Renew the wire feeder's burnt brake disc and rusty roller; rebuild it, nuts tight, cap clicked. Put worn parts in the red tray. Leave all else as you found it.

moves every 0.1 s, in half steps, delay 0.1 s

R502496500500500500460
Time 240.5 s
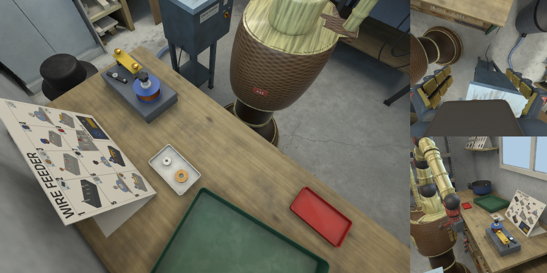C564 R465616476501600500410501543132e528471441

R500486496500510500460
R501470488500528502460
R496454463502544502500
R494444433500554500500
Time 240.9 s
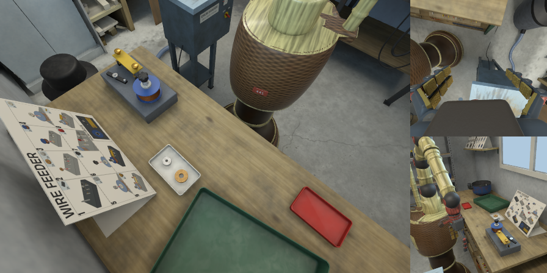C564 R465613474500600500416500554132e529469440

R487448402500560500500
R483458381498566500460
R481470371498572500460
R481478369498578500460
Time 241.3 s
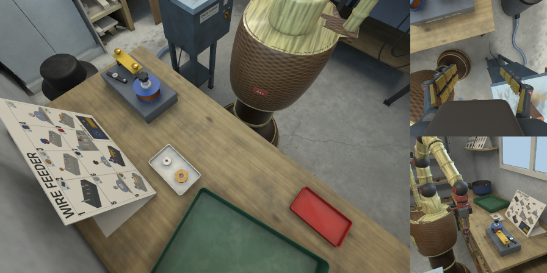C564 R462604454500600501447499585106e535464430

R481486367496580500460
R481490367496582502460
R481494369496584502463
R483498369496586502500
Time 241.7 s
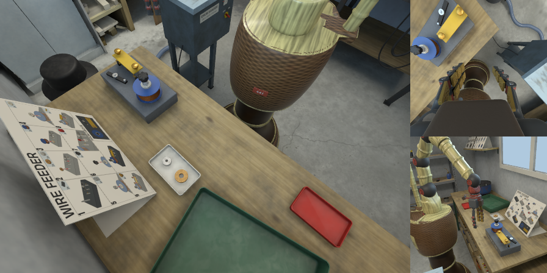C564 R458602428500600501501499600069e536462420

R483502367496584502500
R481506367496582502500
R483514369496578502500
R483522371496576502500
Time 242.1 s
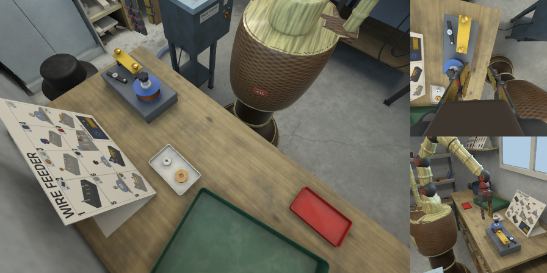C564 R454603401500600501556499583046e533464411

R484532379496570500500
R485544390496566502500
R489550420496558502500
R497548455496550502500
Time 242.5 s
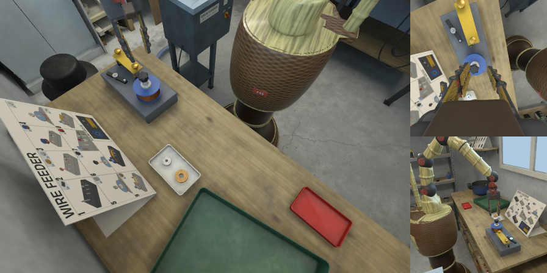C564 R450610378500600501588499547046e525469400

R500530484496534502500
R502514496498516502500
hold
hold
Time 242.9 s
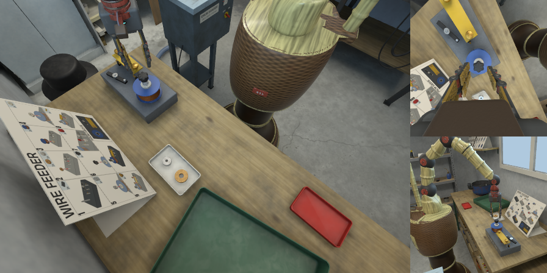C564 R450616374500600500596500529046e521472397

hold
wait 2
R504494502
hold
R504494502
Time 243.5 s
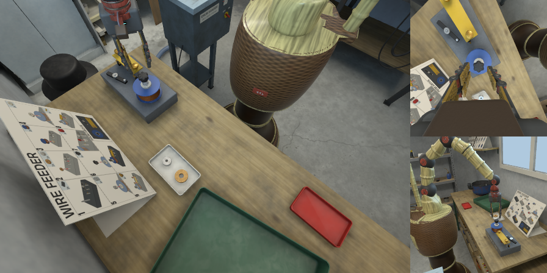C564 R450616374500600500596500529046e521473397

hold
hold
R504506496
R505516491
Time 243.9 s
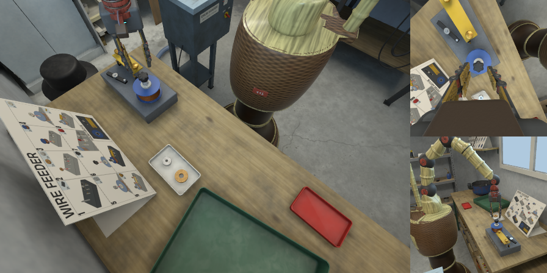C564 R450616374500600500596500529046e521472397

R505532493
R502538496
R502540500
R502534500500502500478
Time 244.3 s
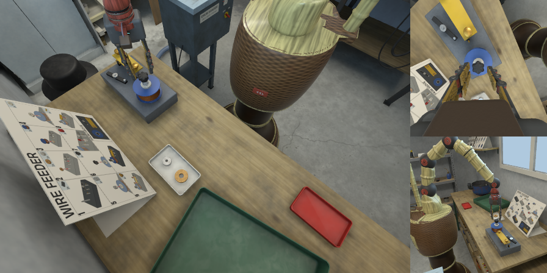C564 R450623372500600500596500529046e518475395

R504520502
R504506502
hold
hold
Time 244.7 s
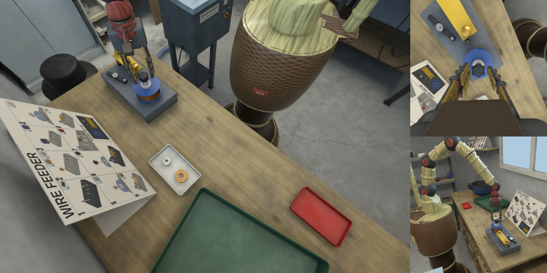C564 R450627373500600500596500528042e515478394

hold
hold
hold
hold
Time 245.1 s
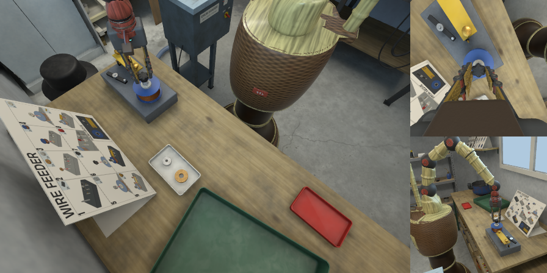C564 R450627373500600500596500528033e515478394

hold
hold
hold
R504496500500452500500
R504496500500402500500
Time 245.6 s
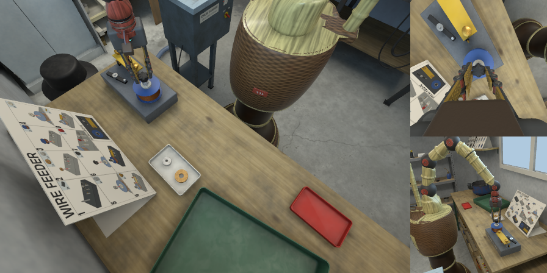C564 R450627372500600500596500528033e515478394

R504496500500376500500
R504496500500374500500
R502496500500374500500
R502496500500376500500
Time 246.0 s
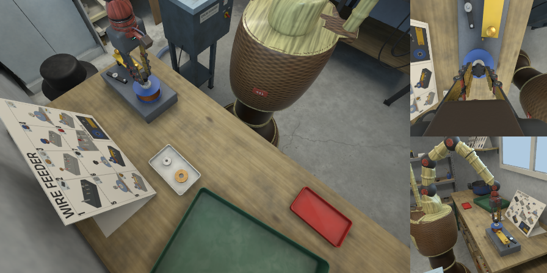C564 R450627373500600500551500586033e515478394

R502496500502376500500
R502496500502374500500
R502496500502374500500
R502496500502374500500
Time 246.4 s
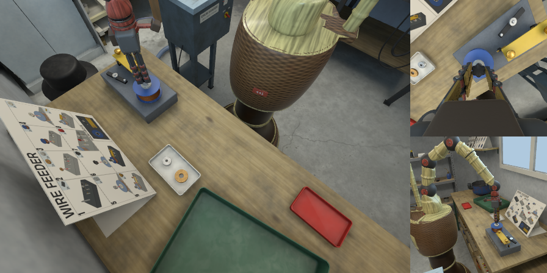C564 R450627373500600500467501594032e515478394

R502496500502376502500
R502496500502376502500
R504496498502374502500
R504496498502374502500
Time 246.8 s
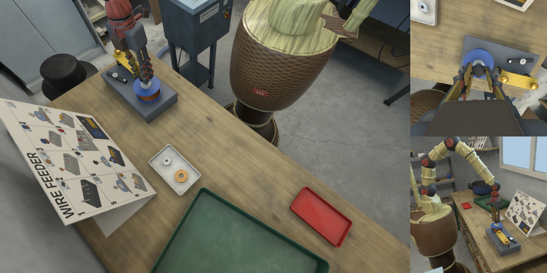C564 R450627373501600499407501536032e515478394

R504496498502374502500
R504496498500374502500
R504496498500374502500
R504496500500376502500
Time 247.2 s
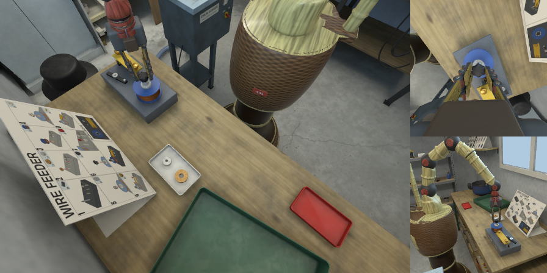C564 R450627373501600500408501461033e515478394

R504496500500376502500
R504496500500382502511
R504496500500418502500
R504496500500460502500
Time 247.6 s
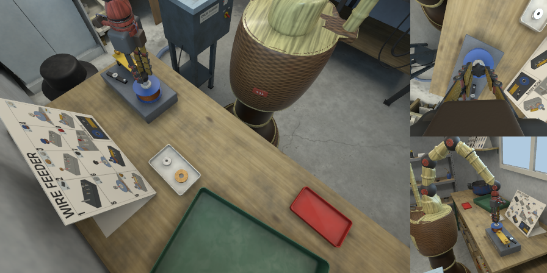C564 R450627372500600500480500402033e515478394

R504496500500488500500
hold
hold
hold
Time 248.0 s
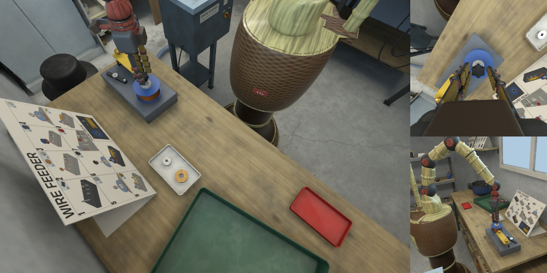C564 R450627372500600500498500400044e515478394

hold
hold
hold
R502498500500548502500
R502498500498594502500
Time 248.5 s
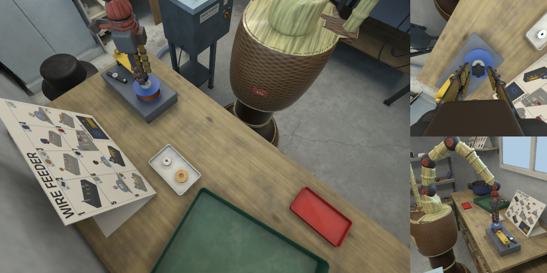C564 R450627372500600500498500400044e515478394

R502496500498620500500
R502496502498622500500
R502496502500624500500
R504498502500622500500
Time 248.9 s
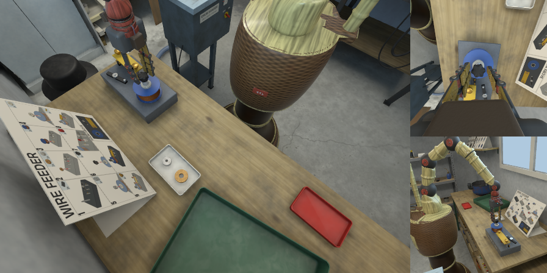C564 R450627372500600500432500427044e515478394

R502496500500622500500
R502496500498622500500
R502496500498622500500
R504496502500622500500
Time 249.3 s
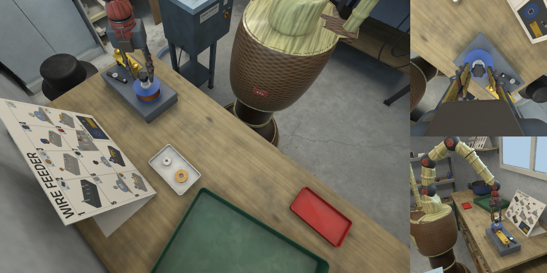C564 R450627372500600500400500504044e515478394

R504496502500622500500
R502496500500622500500
R502496502498622500500
R502496502498622500500
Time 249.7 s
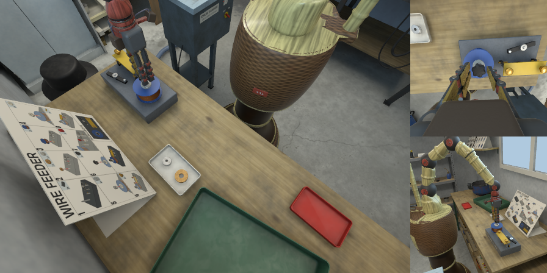C564 R450627372500600500429500571044e515478394

R504496502498624500500
R504496500500624500500
R504498500500622500500
R504498500500622500500
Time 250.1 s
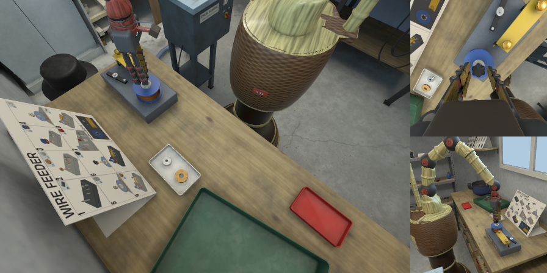C564 R450627373500600500518500598044e515478394

R504496500498622500500
R502496500498622500500
R502496500500622500500
R502496500500622500500
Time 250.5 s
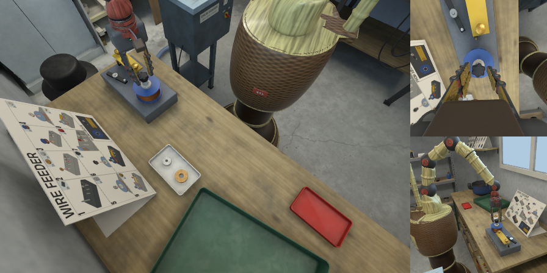C564 R450627372500600500586500551044e515478394

R502496500500622502500
R504496500498622502500
R504496500498622500500
R502496500498616500480
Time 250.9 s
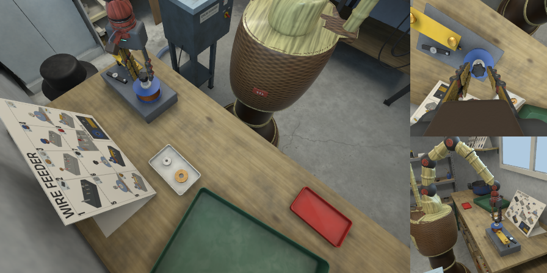C564 R450627372500600500595500469044e515478394

R502498500500580500500
R502498500500538500500
R502496500500512500500
hold
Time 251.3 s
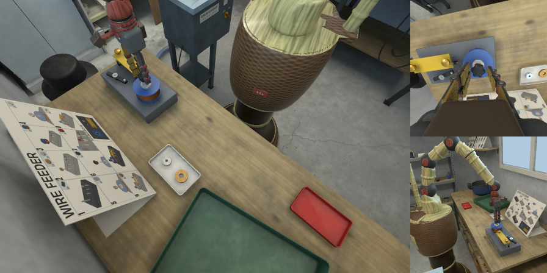C564 R450627372500600500563500422044e515478394

hold
R504496500
hold
hold
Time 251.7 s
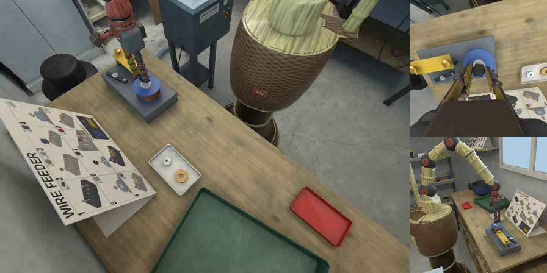C564 R450627372500600500562500421033e515478394

hold
R504496500500452500500
R504496500500404500500
R504496500502378500500
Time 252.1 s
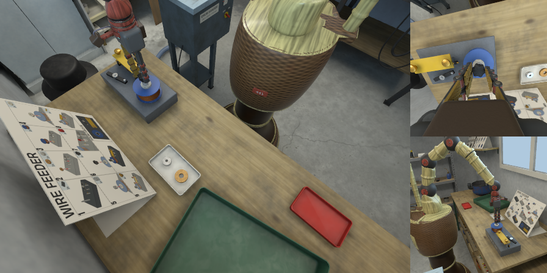C564 R450627372500600500569500428033e515478394

R504496500502378500500
R504496500502378502500
R504496500502378502500
R504496502502378502500
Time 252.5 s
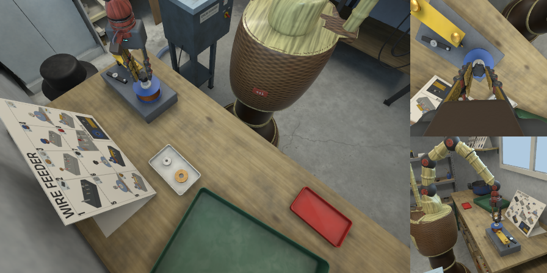C564 R450627372500600500600500504033e515478394

R504496502502376502500
R504496502502376502500
R502496502500378502500
R502496502500378500500
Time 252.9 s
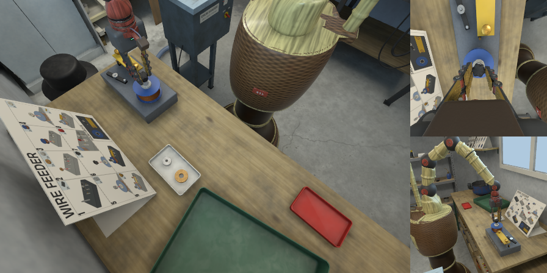C564 R450627372500600500562500578033e515478394

R502496502500378500500
R502496500500378500500
R502496500502378502500
R502496500502376502500
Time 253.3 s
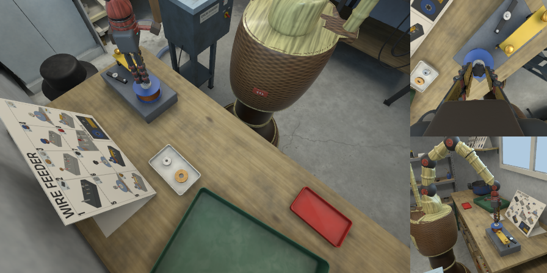C564 R450627373500600500493500600033e515478394

R502496500502376502500
R502496500502378500500
R502496500502378502500
R502496500502378502500
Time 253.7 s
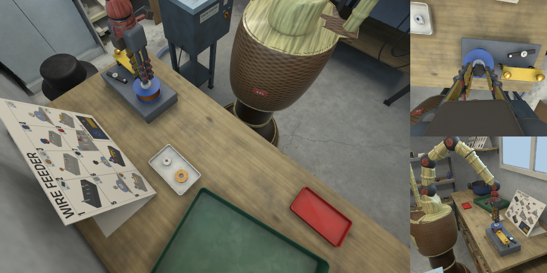C564 R450627373500600499420501560033e515478394

R502496498502376502500
R502496498502376502500
R502496498502378502500
R502496498500378502500
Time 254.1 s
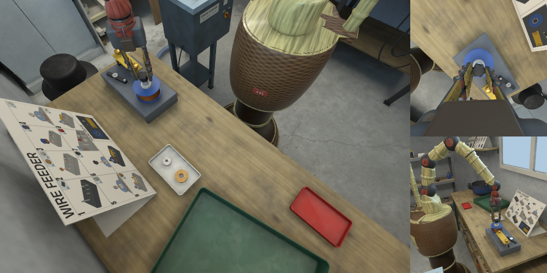C564 R450627373501600500405501468032e515478394

R504496498500378502500
R504496498500376502500
R504496498500384502511
R504496498500420502500
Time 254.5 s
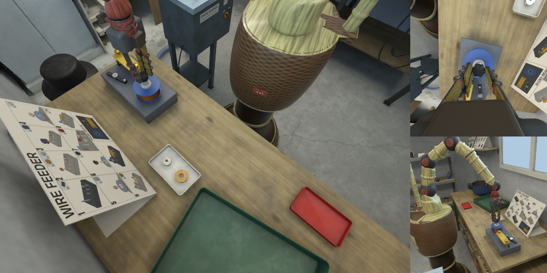C564 R450627373500600500461500408032e515478394

R504496498500462500500
R504496498500488500500
hold
hold
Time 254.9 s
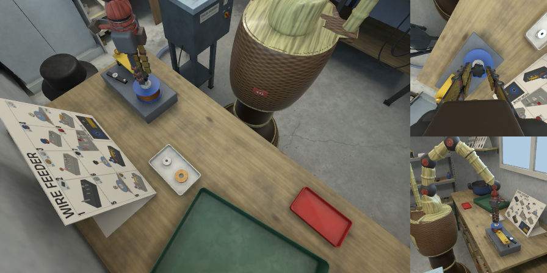C564 R450627372500600500498500400042e515478394

hold
hold
hold
hold
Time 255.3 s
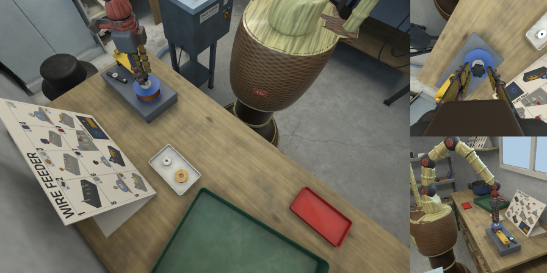C564 R450627372500600500498500400044e515478394

R502496502498548502500
R502496502498594502500
R504496502498620500500
R504496500500622500500
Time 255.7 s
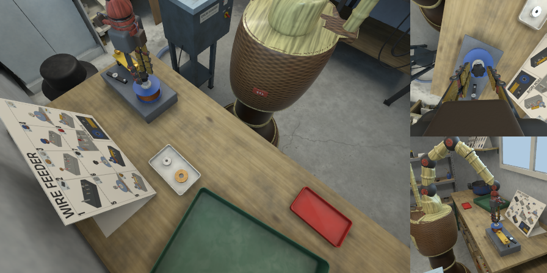C564 R450627372500600500458499409044e515478394

R502496500500624500500
R502498500500622500500
R502498502498622500500
R502496502498622500500
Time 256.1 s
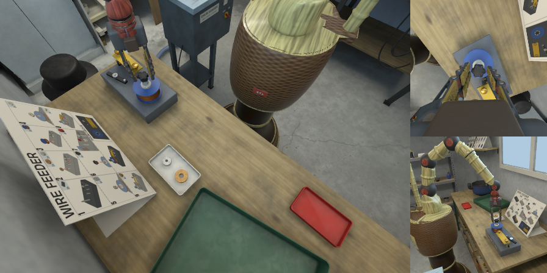C564 R450627372500600500404500472044e515478394

R502496502498622500500
R502496502500622500500
R504496502500622500500
R504496500498622500500
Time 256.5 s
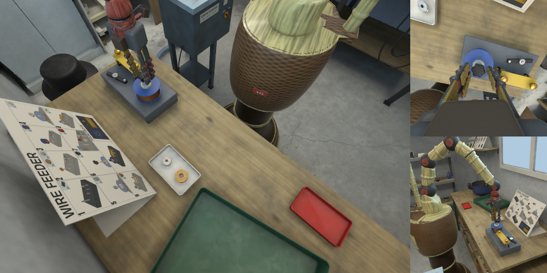C564 R450627373500600500411500545044e515478394

R504496500498624500500
R502496502498624500500
R502496500500622500500
R504498500500622500500
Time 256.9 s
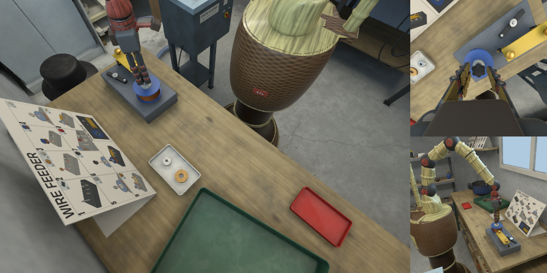C564 R450626373500600500486500599044e515478395

R504498500498622500500
R504496500498622500500
R502496502498622500500
R502496500500622500500
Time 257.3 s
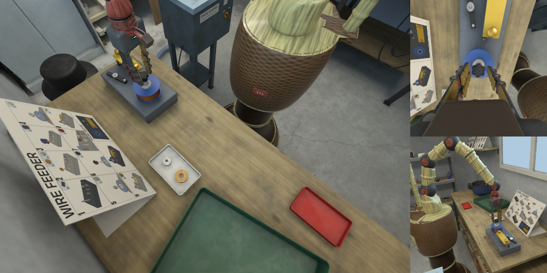C564 R450627373500600500565500576044e515478395

R504496500500622500500
R504496498500622500500
R504496500498622500500
R502496500498622502500
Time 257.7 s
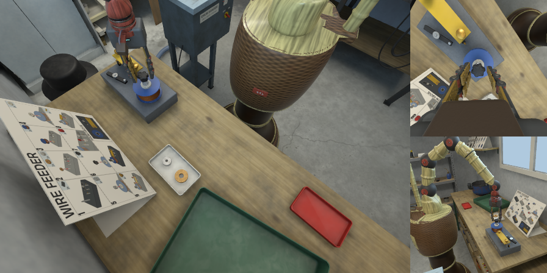C564 R450627372500600500599500511044e515478394

R502496502500622502500
R502496500500616500480
R502496500498580500500
R502496500500540500500
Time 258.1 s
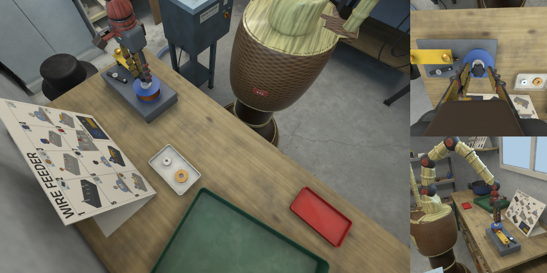C564 R450626372500600500569500428044e515478394

hold
R502498500500502500500
hold
hold
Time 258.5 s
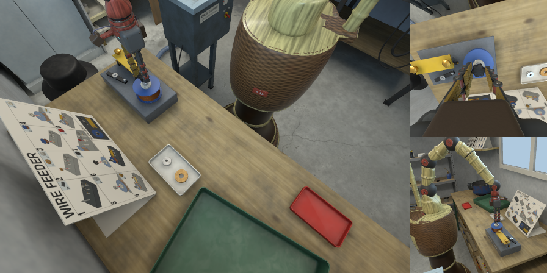C564 R450626372500600500562500421033e515478394

hold
hold
R504498500500452500500
R504498500500404500500
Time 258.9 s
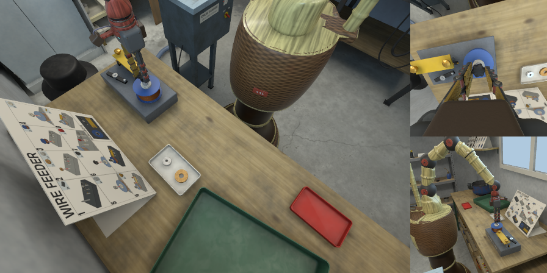C564 R450626372500600500563500422033e515478394

R504496500500378500500
R504496500500378500500
R504496500500378502500
R504496500502376502500
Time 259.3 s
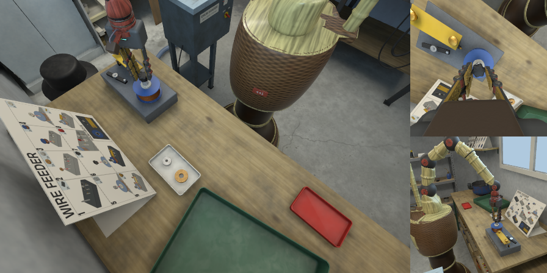C564 R450626373500600500600500493033e515478394

R504496500502376502500
R504498500500376502500
R504498500500378500500
R502498500500378500500
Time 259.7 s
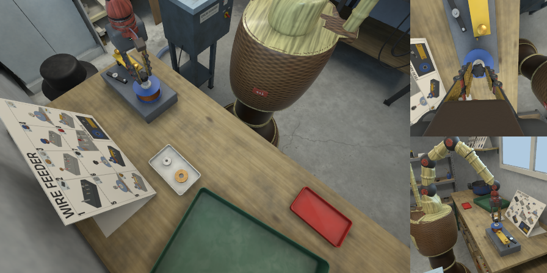C564 R450626373500600500570500571033e516478394

R502498500500376500500
R502498500502376500500
R502498500502378500500
R502496500502378500500
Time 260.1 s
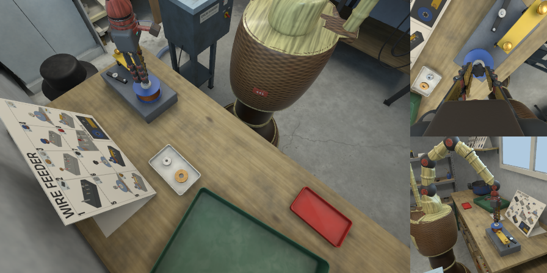C564 R450626373500600499492501600033e515478395

R502496500502378500500
R502496500502376502500
R502496500502376502500
R502496500502378502500
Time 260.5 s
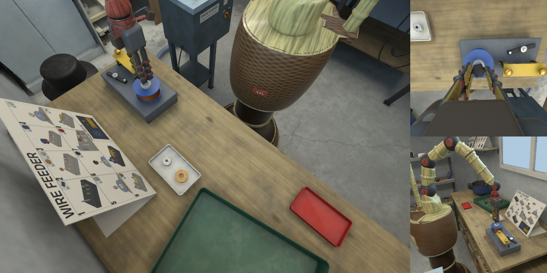C564 R450626373501600499420501560033e515478395

R502496500502378502500
R502496500502378502500
R504496500502378502500
R504498500502378504500
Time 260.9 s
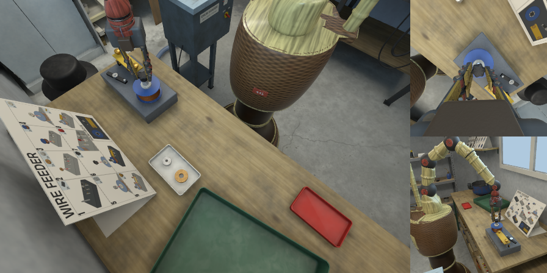C564 R450626372501600500402501479033e515478394

R504498500500376502500
R504498500500376502500
R504496500500378502500
R504496500500386502511
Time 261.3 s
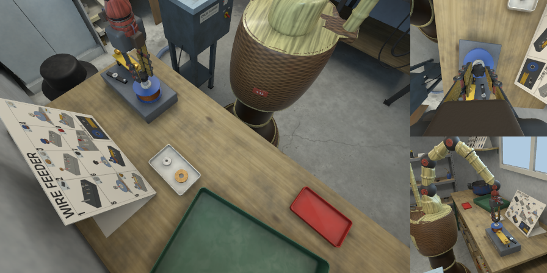C564 R450626372500600500443500418033e515478394

R504498500500420500500
R502498500500460500500
hold
hold
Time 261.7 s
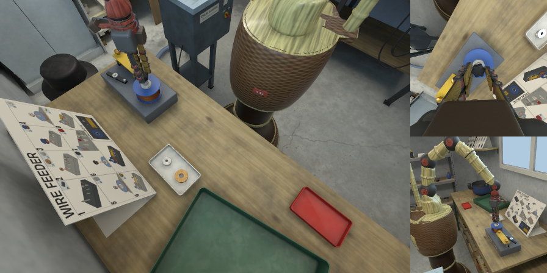C564 R450626372500600500498500400035e515478394

hold
hold
hold
hold
R504496500498548500500
